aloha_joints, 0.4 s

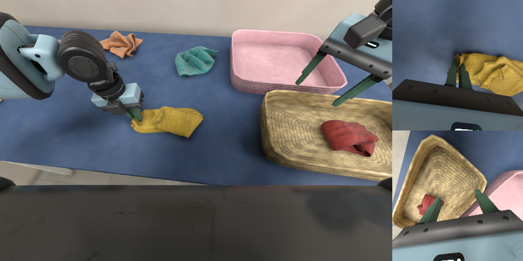R joints 138 60 -81 117 -74 105 -72, 444 -286 158, 1 1 -100, 76 65 1, 78. L joints 138 49 -108 119 96 -74 71, 461 197 15, 1 -9 -100, 6 -99 9, 7. Torso joints 293. Base. Head 0 61. Camera 213 0 376, 48 0 -87, 0 -100 0
[2.413, 0.854, -1.885, 2.069, 1.682, -1.298, 1.237, 0.07, 2.407, 1.048, -1.417, 2.037, -1.297, 1.826, -1.250, 0.71, 0.293, 0.000, 0.000, 0.000, 0.001, 1.066]

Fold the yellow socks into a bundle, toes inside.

[2.422, 0.845, -1.878, 2.068, 1.691, -1.313, 1.246, 0.07, 2.407, 1.049, -1.417, 2.036, -1.298, 1.826, -1.251, 0.71, 0.293, 0.000, 0.000, 0.000, 0.001, 1.065]
